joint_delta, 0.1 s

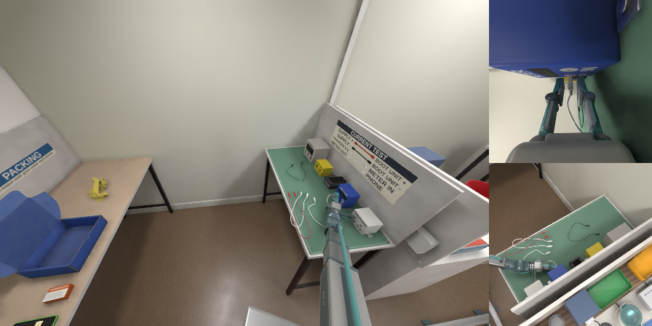R joints 12 62 117 109 -4 28 93, 866 -172 45, 98 -18 0, 0 0 -100, 22. Torso joints 676. Base. Camera 37 195 877, 74 23 -63, 29 -96 0

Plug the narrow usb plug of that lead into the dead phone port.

R495493488488511507491500 B500500500
